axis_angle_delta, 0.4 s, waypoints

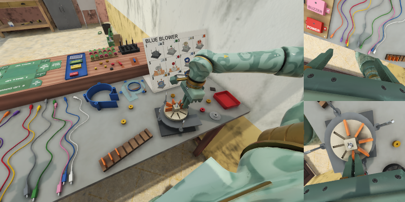R 378 -358 108, 3 10 -99, 95 -32 0, 4. L 448 347 292, 0 0 -100, 0 -100 0, 110. Base. Head -31 47. Camera 146 -41 524, 58 -35 -73, -51 -86 0

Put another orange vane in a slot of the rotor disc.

right position: 0.1 0.2 -0.7; rotation: -0.95 0.31 0.00 5.1; gripper: 0.0
left position: 0.0 0.0 0.0
base: 0.0 0.0 0.0
head: 0.1 0.0
